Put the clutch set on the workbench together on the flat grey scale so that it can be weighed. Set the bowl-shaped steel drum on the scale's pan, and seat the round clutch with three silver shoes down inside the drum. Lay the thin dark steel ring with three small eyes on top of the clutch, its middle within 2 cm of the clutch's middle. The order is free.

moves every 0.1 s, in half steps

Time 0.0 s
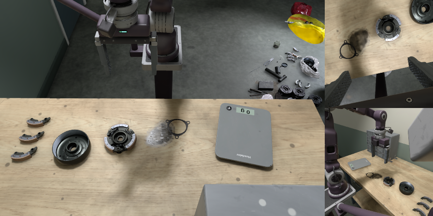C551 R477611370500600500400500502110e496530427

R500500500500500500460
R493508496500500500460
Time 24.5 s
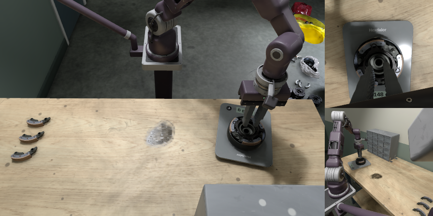C551 R562645353500600499400500504029e534549399

R501424521501500501540
R501438524501500501540
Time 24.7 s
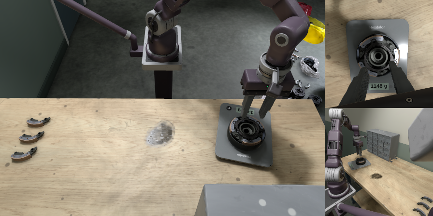C551 R562638355500600499400500504040e532546402

R501456521503500500540
R501476513501500499540
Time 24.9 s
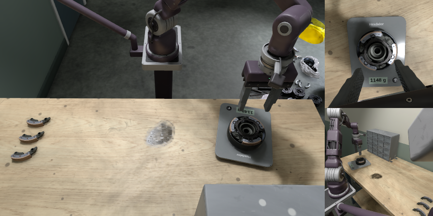C551 R562634357500600500400500504071e531544405

R500490506500500500540
R499498501500500500530
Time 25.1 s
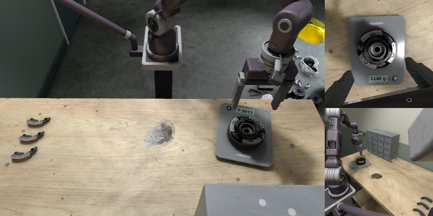C551 R562633357500600500400500504108e530543406

hold
hold
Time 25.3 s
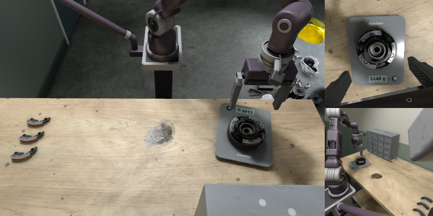C551 R562633357500600500400500504110e530543406

hold
hold
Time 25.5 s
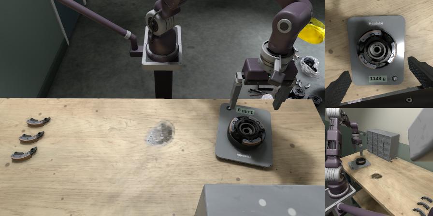C551 R562633357500600500400500504110e530543406

hold
hold
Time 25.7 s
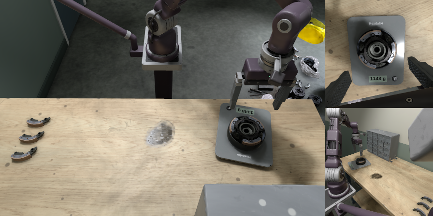C551 R562633357500600500400500504110e530543406

hold
hold
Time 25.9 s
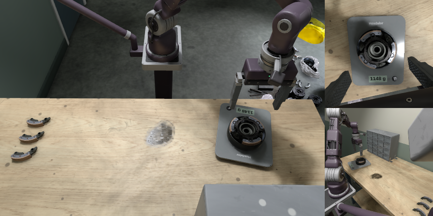C551 R562633357500600500400500504110e530543406

done
